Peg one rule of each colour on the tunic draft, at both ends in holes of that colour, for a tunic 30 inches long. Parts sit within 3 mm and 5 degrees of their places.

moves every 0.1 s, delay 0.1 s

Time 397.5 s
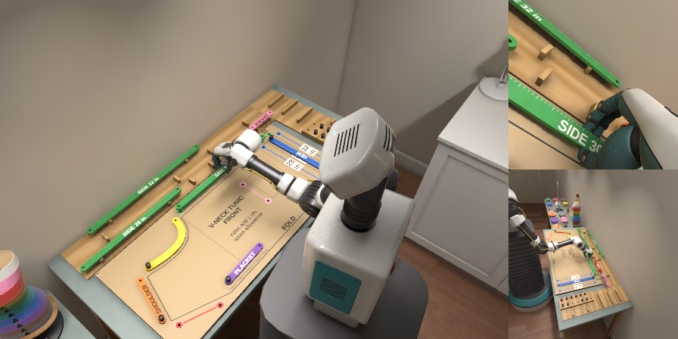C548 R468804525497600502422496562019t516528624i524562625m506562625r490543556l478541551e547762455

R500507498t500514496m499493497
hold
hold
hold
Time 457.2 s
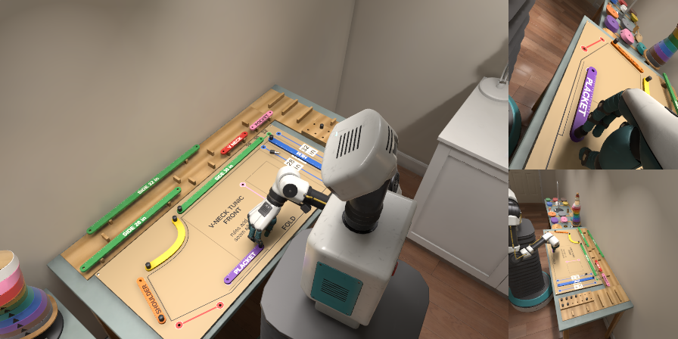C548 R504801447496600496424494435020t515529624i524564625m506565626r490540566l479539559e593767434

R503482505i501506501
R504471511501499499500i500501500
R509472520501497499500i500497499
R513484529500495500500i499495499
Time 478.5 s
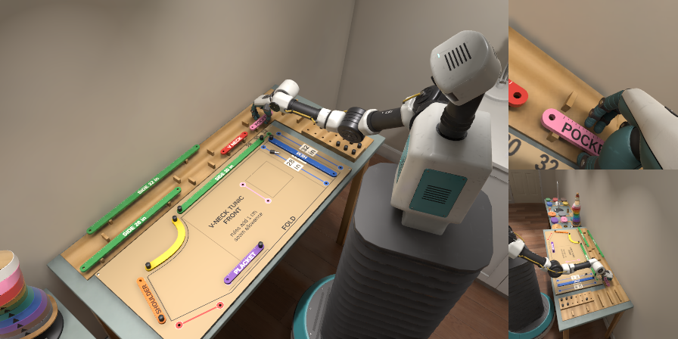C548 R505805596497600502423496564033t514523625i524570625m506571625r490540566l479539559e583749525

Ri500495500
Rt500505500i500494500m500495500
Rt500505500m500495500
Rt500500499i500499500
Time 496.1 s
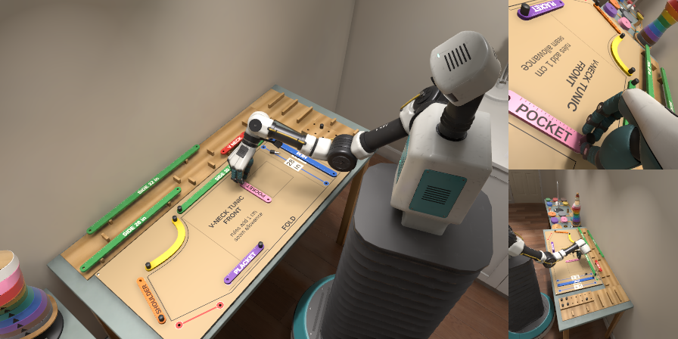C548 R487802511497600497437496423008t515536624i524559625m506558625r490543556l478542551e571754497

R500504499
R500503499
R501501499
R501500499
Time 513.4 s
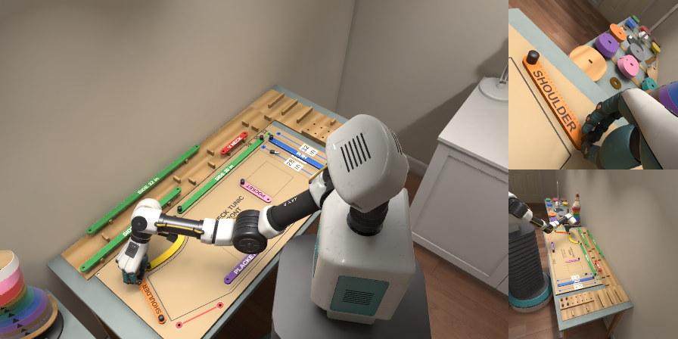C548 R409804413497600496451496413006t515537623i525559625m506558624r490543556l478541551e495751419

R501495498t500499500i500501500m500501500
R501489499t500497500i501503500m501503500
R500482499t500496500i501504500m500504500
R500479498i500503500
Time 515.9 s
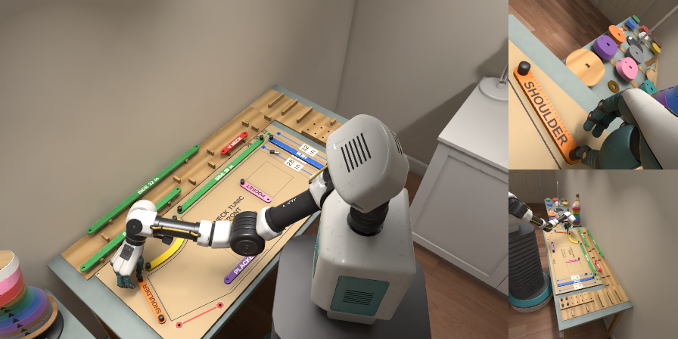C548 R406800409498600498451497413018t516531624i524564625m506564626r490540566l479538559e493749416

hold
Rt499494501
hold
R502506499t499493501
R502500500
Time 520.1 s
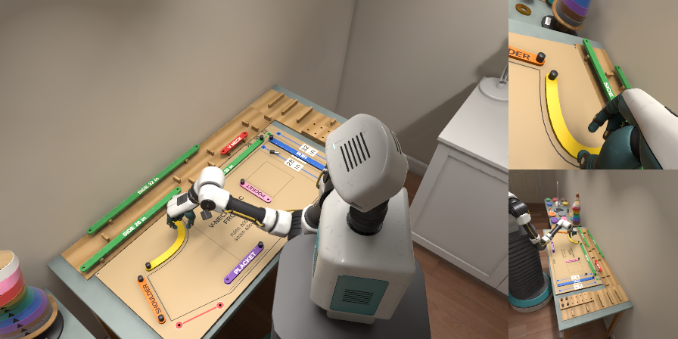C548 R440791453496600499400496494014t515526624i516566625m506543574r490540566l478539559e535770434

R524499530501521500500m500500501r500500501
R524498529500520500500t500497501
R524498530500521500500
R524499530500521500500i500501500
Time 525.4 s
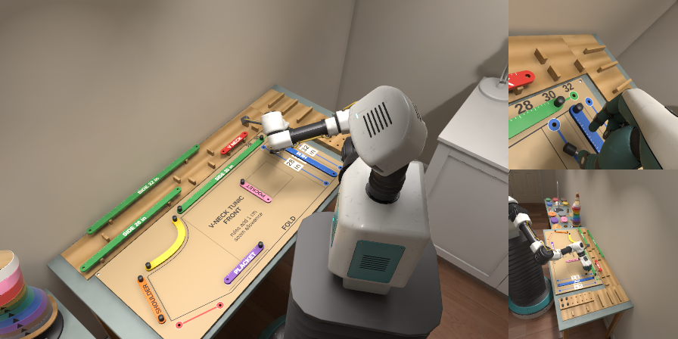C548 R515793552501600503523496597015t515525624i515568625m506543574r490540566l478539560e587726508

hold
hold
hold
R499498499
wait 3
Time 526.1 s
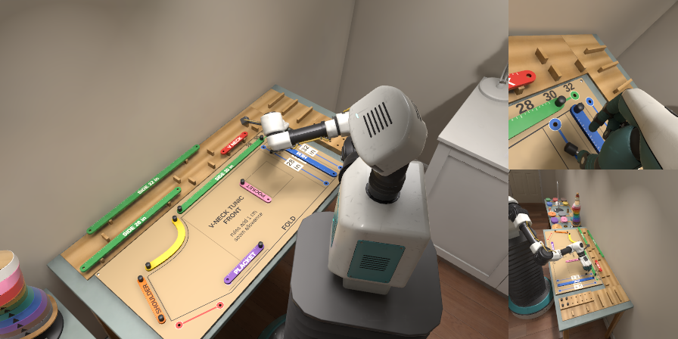C548 R515793552501600504523496597015t515525624i515568625m506543574r490540566l478539560e587727507

R499499500499500496500
R498501500498500493500
R497502500496500488500
R497503500495500485500
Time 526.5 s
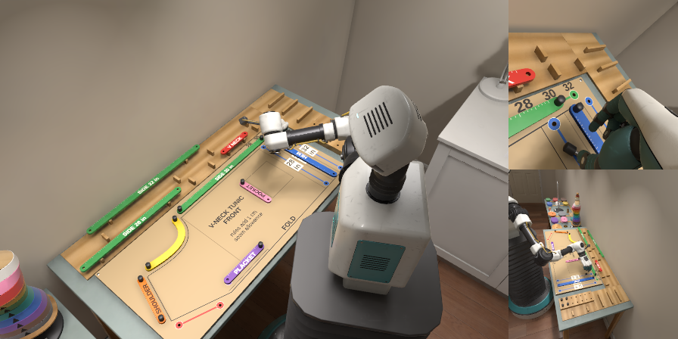C548 R515793552505600502523496597015t515525624i515568625m506543574r490540566l478539560e585733504

R496504499495500482500
R496504499495501482500
R496504499495501482500
R496504500495500482500
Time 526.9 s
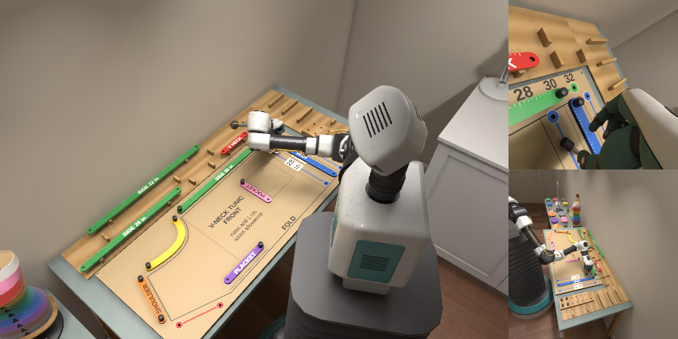C548 R515795552527596495523498597015t515525624i515568625m506543574r490540566l478539560e570749495

R497505500495500482500
R497505500495500482500
R497505500495500482500
R497504499495500482500
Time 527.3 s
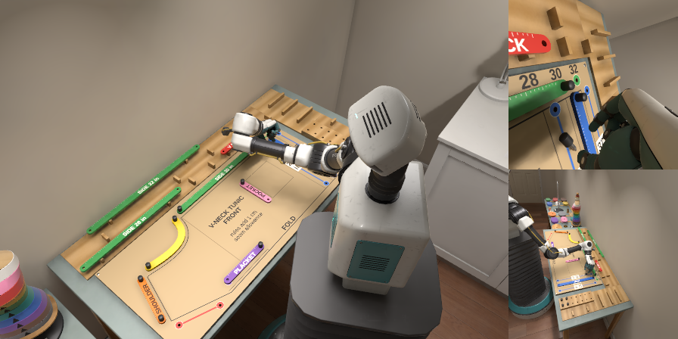C548 R514797552550586488524500597015t515525624i515568625m506543574r490540566l478539560e552754488

R498505499496500483500
R499506499497500486500
R500510499498500492500
R501513499499500497500
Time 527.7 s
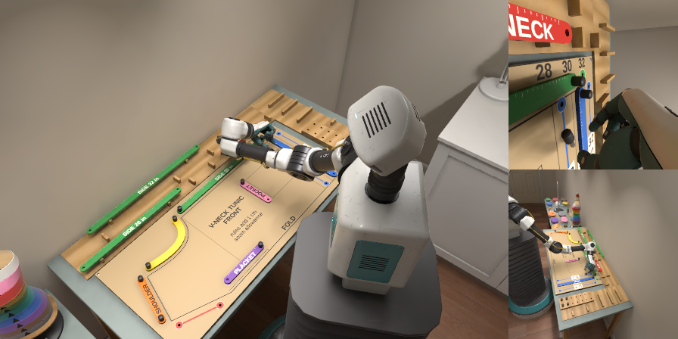C548 R514799552568571483524501597015t515525624i515568625m506543574r490540566l478539560e535752483

R501510499
hold
hold
hold
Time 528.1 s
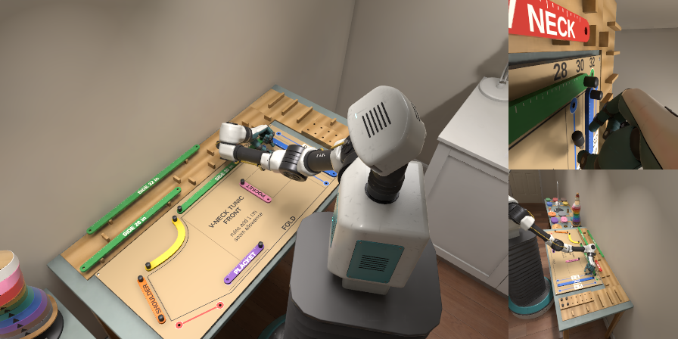C548 R514803552570569482524501597015t515525624i515568625m506543574r490540566l478539560e531750482

hold
hold
hold
R502497499
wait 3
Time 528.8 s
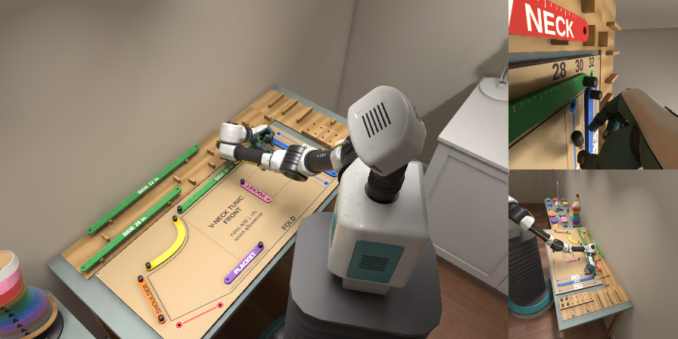C548 R514803552570569482524501597015t515525624i515568625m506543574r490540566l478539560e532750482

R502499499
R502501499
R502503499
R501503498
R501503498
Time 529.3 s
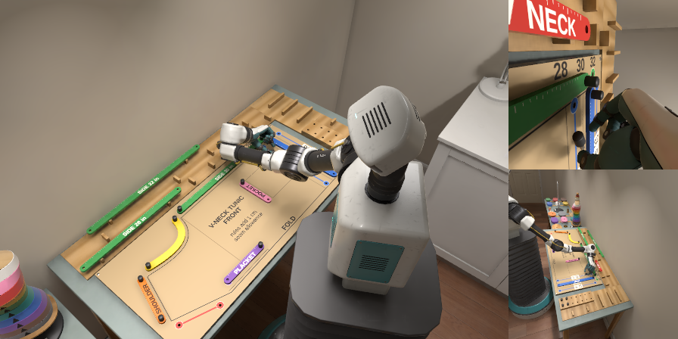C548 R514804552570569482524501597015t515525624i515568625m506543574r490540566l478539560e532750482

R501504499
R501503499
R501502499
R501501499
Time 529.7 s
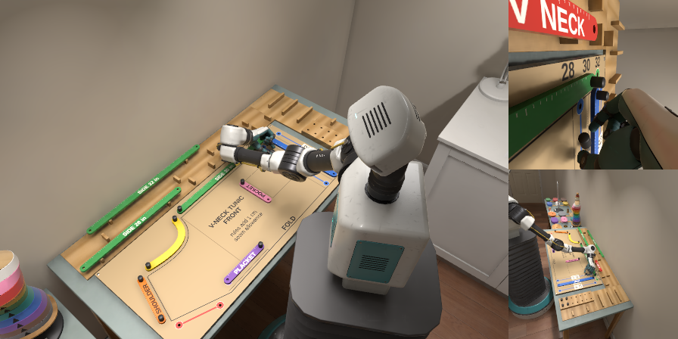C548 R514806552570569482524501597015t515525624i515568625m506543574r490540566l478539560e530750482

R501501499
hold
R501500498
R501500498
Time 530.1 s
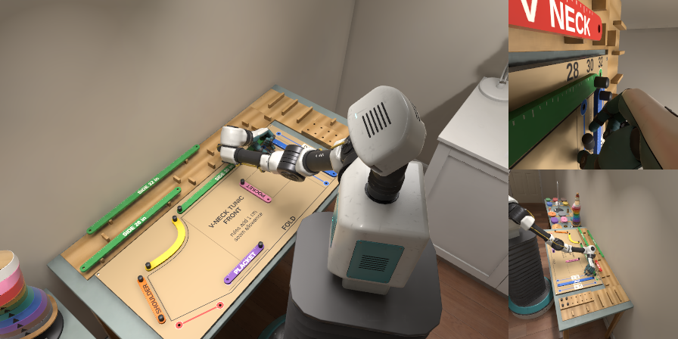C548 R514808552570569482524501597015t515525624i515568625m506543574r490540566l478539560e530750482

hold
R501498499
hold
hold
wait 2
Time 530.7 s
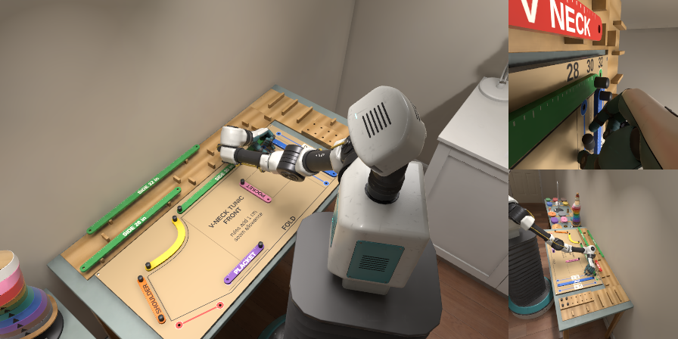C548 R514808552570569482524501597015t515525624i515568625m506543574r490540566l478539560e529750482

hold
R501498498t500505500i500496500
hold
Rt500505500i500495500
Rt500505500i500495500
Ri500495500
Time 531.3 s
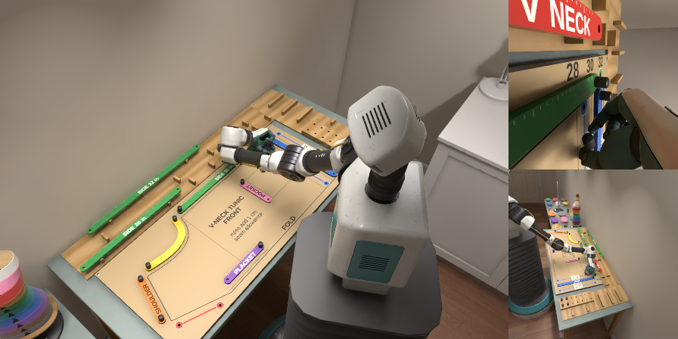C548 R514808552570569482524501597009t515530624i515565626m506543574r490540566l478539560e530750482

Rt500504500i501494500
Rt500504500i501493500
Rt500502500i500497500
Rt500504499i501494498m500500499r500500499l501500499
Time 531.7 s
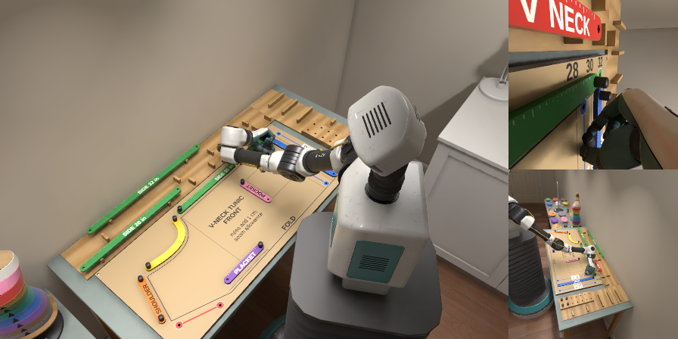C548 R514807552570569482524501597004t515533625i515561627m506543574r490540566l478539560e530750482

Rt501507497i502491496m500500497r500500497l501500497
hold
Rt501509497i502491497m500500497r500500497
Ri501491498m500500497r500500497l500500498
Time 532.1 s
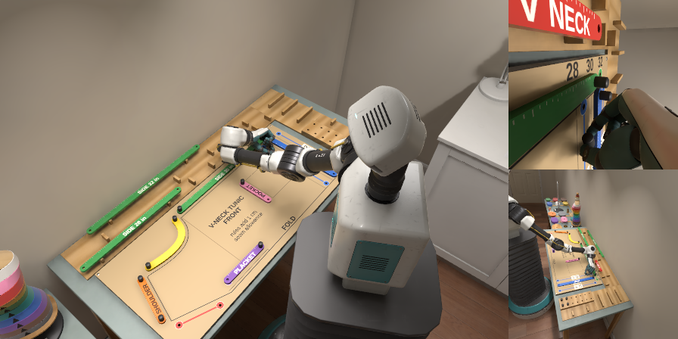C548 R514808552570569482524501597003t515534624i516560625m506543572r490540564l479539557e530750482

Rt501509498m500500497r500500497l500500498
R501496499m500500497r500500497l500500498
R502492499m500500497r500500497l500501498
R502487499t501508498i501492498m500500497r500501498l500501498
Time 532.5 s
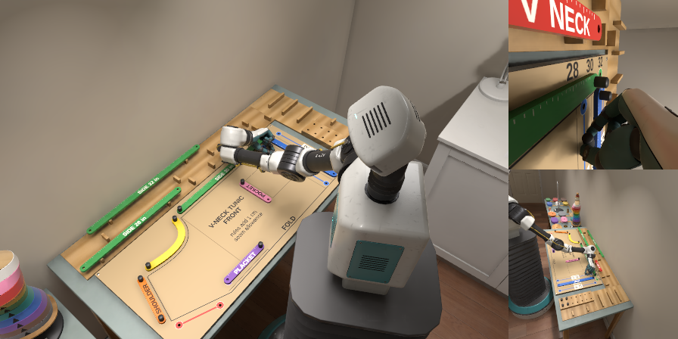C548 R514807552570569482524501597003t515534624i516560626m506544568r490540560l479539555e530750482

R501486498t501506499i501494499m500501498
R501486498r499502500
R501486499i501494498m500500501l500500501
R501486499r500501501
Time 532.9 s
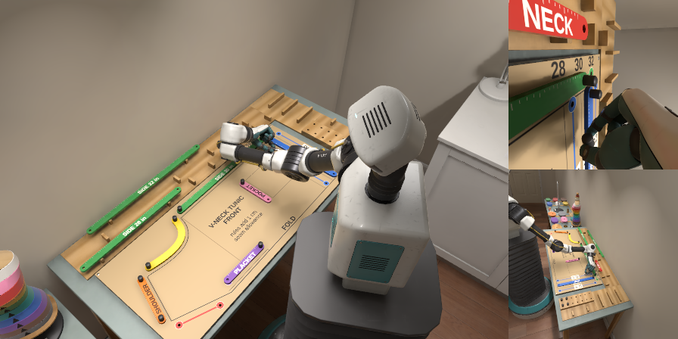C548 R515803552570569482524501597004t515533625i516560626m506544566r490541559l479540553e533751482

R501487499500500501500
R502489499501500504500
R503490499503501508500
R503491498504500513500
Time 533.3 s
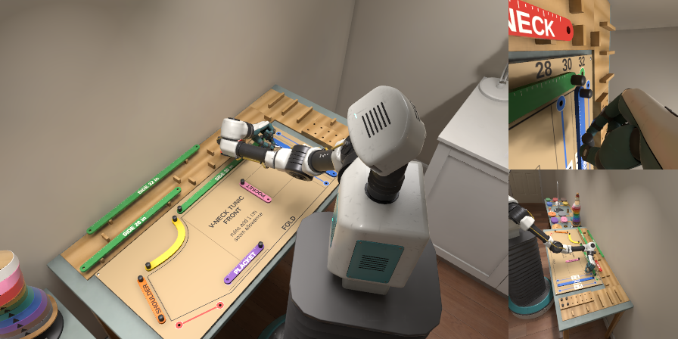C548 R515799552567572483524501597004t515533625i516560626m506544567r490542560l478540554e536752484

R503490498505500516500
R504490498506500518500
R504490498506500519500
R504489498506500519500
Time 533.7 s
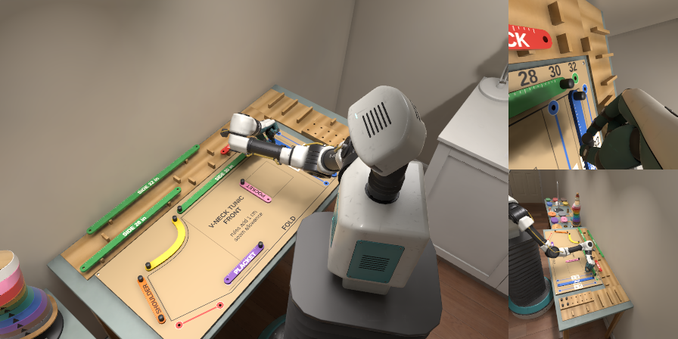C548 R515796552550586489524499597004t515533625i516560626m506544567r490542560l478540554e550754487

R503489498505500519500
R503490498505500519500
R504491498506500518500
R504491498506500518500
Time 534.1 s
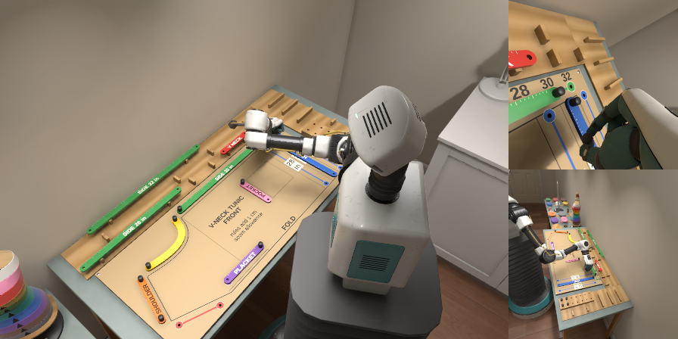C548 R516793552526597496524498597004t515533625i516560626m506544567r490542560l478540554e570748495

R503491498505500517500t501508498
R502492498504500514500t501507498m500500501
R501494498502500510500t501508498
R499497498501500507500i501493498m500500499
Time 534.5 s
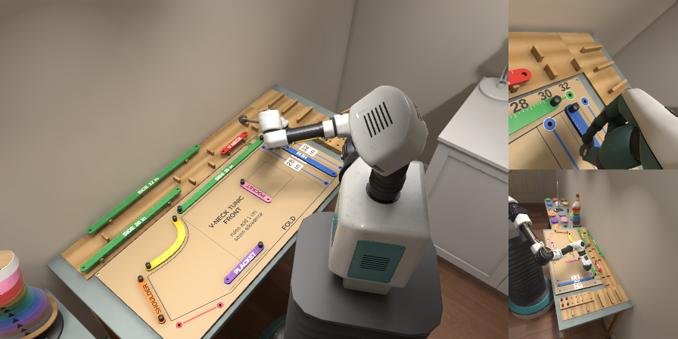C548 R516791552505600503524496597003t515534625i516560626m506544568r490542560l478540554e585729506

R498498498t501507498m500500499
Rt501506498i501494498
hold
Rm500500501
hold
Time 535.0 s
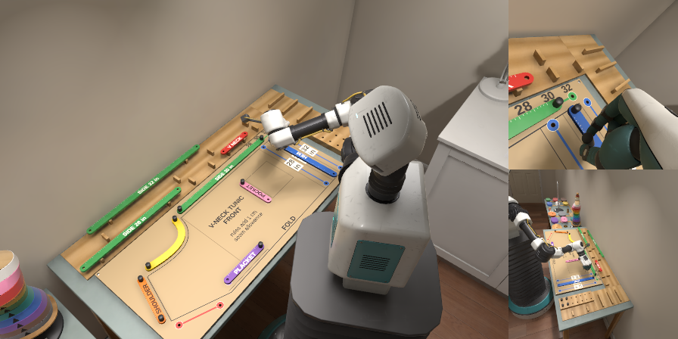C548 R516791551500600503524497597003t515534625i516560626m506544567r490542560l478540554e586718511

hold
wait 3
R497498504500496500500
R493498509500492500500
R488498515501487500500
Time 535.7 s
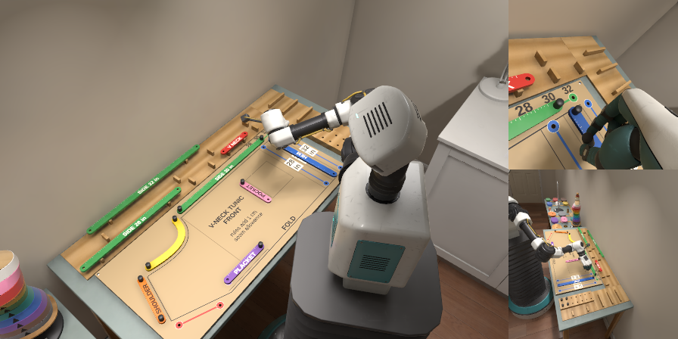C548 R515791553500600503521497598003t515534624i516560626m506544568r490542560l478540554e586718511

R484499518500484500500
R483498520500482500500
R482498520501481500500
R482498521501481500500t501507498i501493498
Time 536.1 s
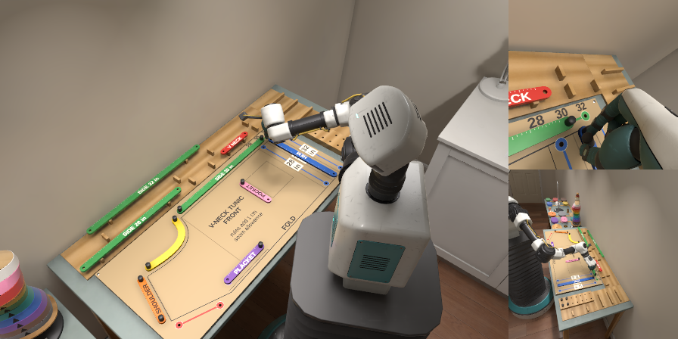C548 R509791560500600503499497600003t515534624i516560626m506544568r490542560l478540554e585720511

R482498521501481501500t501508498m500500499
R482498521500481501500t501509498i501492498r500500499l500500499
R483498521501481501500i501491498m500500498
R484498519501482500500m500500498r499500498l500501498
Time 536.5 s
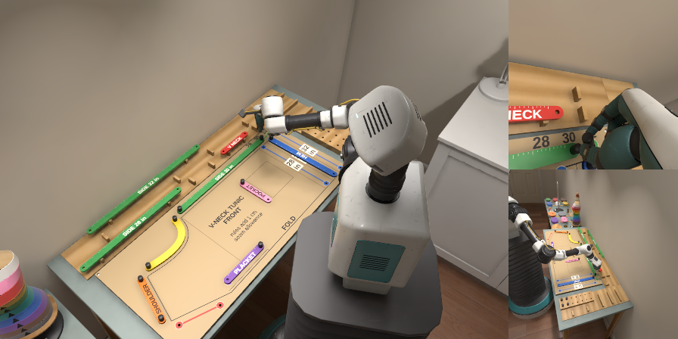C548 R502791569499600503473497596003t516534625i516561626m506544567r490542559l478540554e583725509

R486498517501484500500m500500498
R488498512500488500500
R492499508500492500500t501508498i501492498
R496498504t501507498i501493498
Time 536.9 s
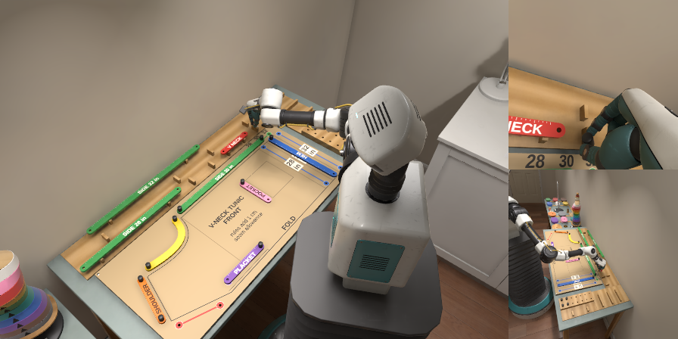C548 R496791575498600503455497589003t515534625i516560626m506544565r490542558l478541552e577731508

R499498500501498501500t501506498i501494498m500500501r500500501l501499501
Rm500500502r500500502
Rl501499502
R500498499
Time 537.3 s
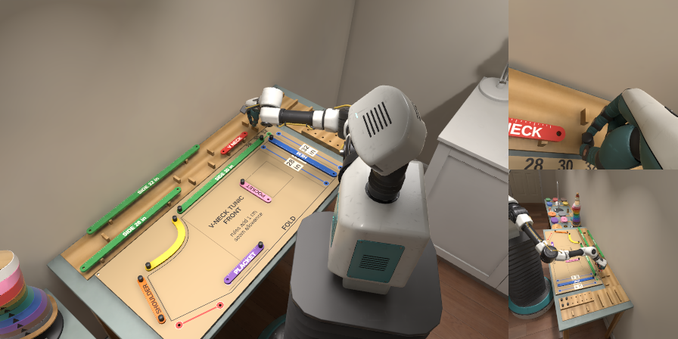C548 R496791576497600503452496588003t516534625i516560626m506544567r490542559l478540553e576731507

hold
hold
B497499497
B487497490
B475494480
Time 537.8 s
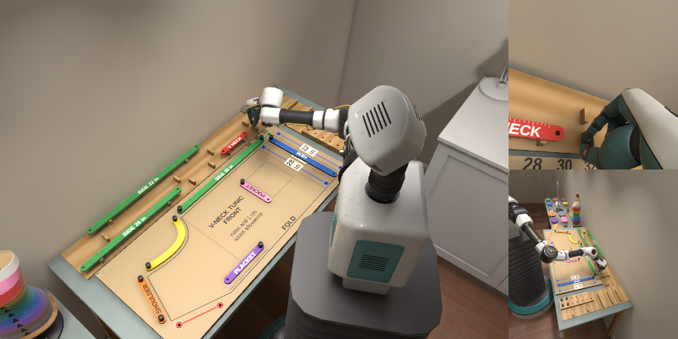C548 R497791577498600504453496588003t516534624i516560626m506544567r490542560l479540554e577731507

B463492471
B456490465
B455490464
B460491467
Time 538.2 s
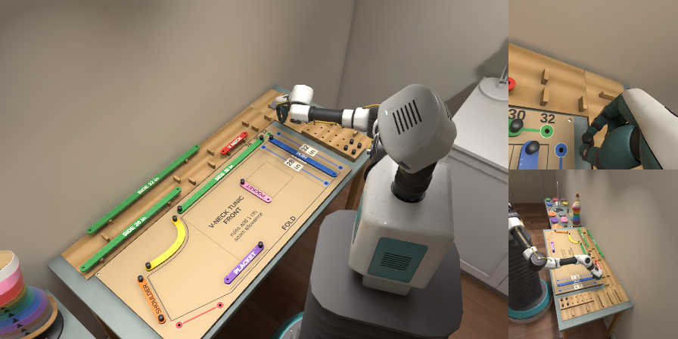C548 R530791582498600504461496592003t516534624i516560626m506544567r490542560l479540554e600730506

B469493475
B482496485
hold
hold
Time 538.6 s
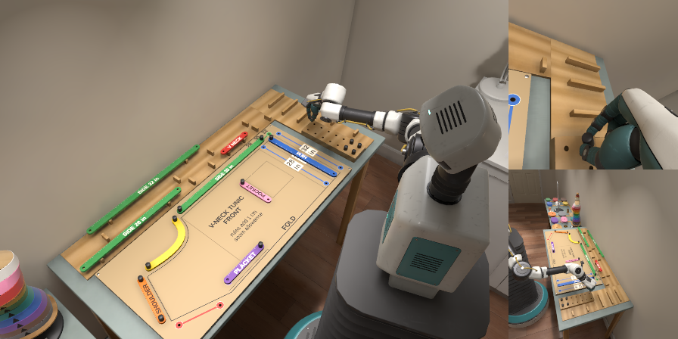C548 R555790583497600504467495594003t516534624i516560626m506544567r490542560l479540554e622732503

hold
hold
hold
R504497498500500500500
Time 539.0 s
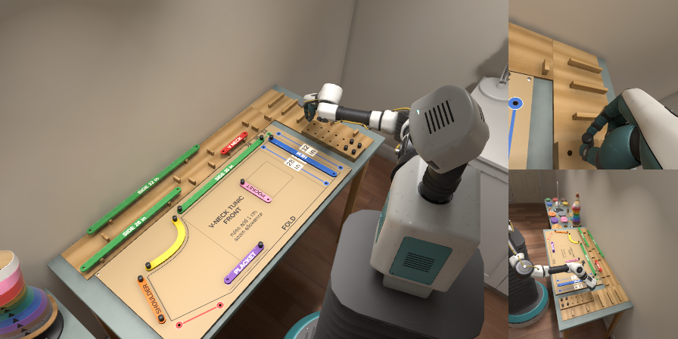C548 R553791584498600504466496594003t516534624i516560626m506544567r490542560l479540554e622732503

hold
hold
hold
hold
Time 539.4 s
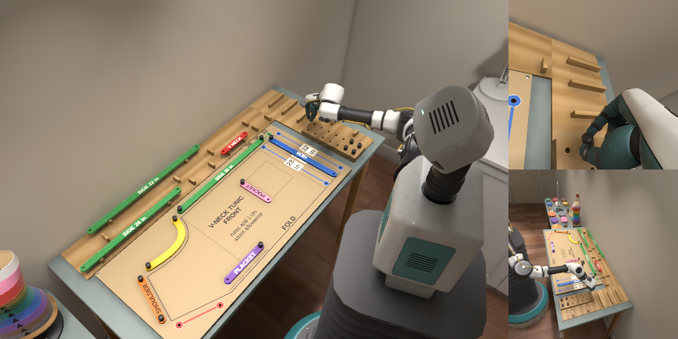C548 R554791584498600504466496594003t516534624i516560626m506544567r490542560l479540554e622731503

hold
R501499499498500504500
R502499499497500508500
R504500500495500513500
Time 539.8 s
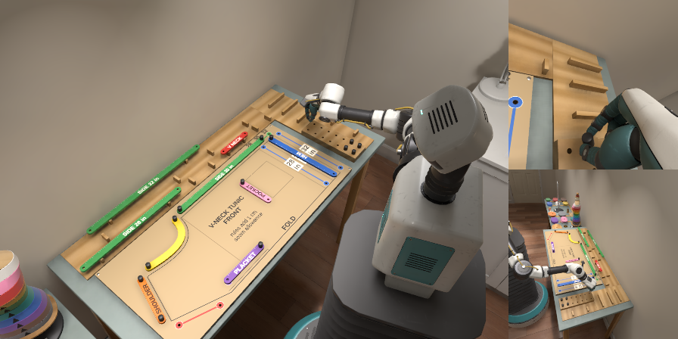C548 R553791584495600502467496594003t516534624i516560626m506544567r490542560l479540554e622731503

R504501499493500516500
R504501500492500518500
R504501500492499519500
R504501500493499518500
